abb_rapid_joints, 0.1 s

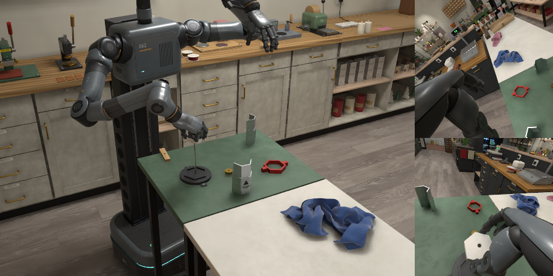R joints 30 44 -19 107 76 -78 10, 560 -132 177, -29 30 -91, 78 62 -5, 32, tips 17 13 124, 26 77 125, 6 45 63, -14 43 57. L joints 48 76 -8 129 78 -103 54, 500 247 440, 0 0 -100, -100 0 0, 96, tips 17 13 122, 29 -106 123, 6 -107 125, -18 -107 121. Torso joints 750. Base. Camera 1707 -999 923, -69 56 -46, 63 77 -1
T_ROB_R: MoveAbsJ [29.8,43.6,-19.0,107.1,76.1,-78.5,10.1], vmax, fine, tool0;
T_ROB_R: g_MoveTo 31.6;
T_ROB_R: Set_thumb [17.2,12.9,123.6];
T_ROB_R: Set_index [26.3,77.2,124.6];
T_ROB_R: Set_middle [5.6,44.9,63.2];
T_ROB_R: Set_ring [-13.5,42.7,56.6];
T_ROB_L: MoveAbsJ [48.5,76.0,-7.9,129.2,78.2,-102.6,53.6], vmax, fine, tool0;
T_ROB_L: g_MoveTo 96.0;
T_ROB_L: Set_thumb [16.9,12.6,122.0];
T_ROB_L: Set_index [29.1,-106.0,123.5];
T_ROB_L: Set_middle [5.6,-106.9,124.6];
T_ROB_L: Set_ring [-18.0,-107.0,121.0];
Set_torso [749.8];
Set_base [0.0,0.0,0.0];

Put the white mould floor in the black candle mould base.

T_ROB_R: MoveAbsJ [29.3,43.4,-19.0,106.8,76.2,-77.9,9.1], vmax, fine, tool0;
T_ROB_R: g_MoveTo 16.2;
T_ROB_R: Set_thumb [19.7,28.1,121.7];
T_ROB_R: Set_index [25.3,62.7,121.8];
T_ROB_R: Set_middle [5.6,44.9,63.1];
T_ROB_R: Set_ring [-13.5,42.8,56.7];
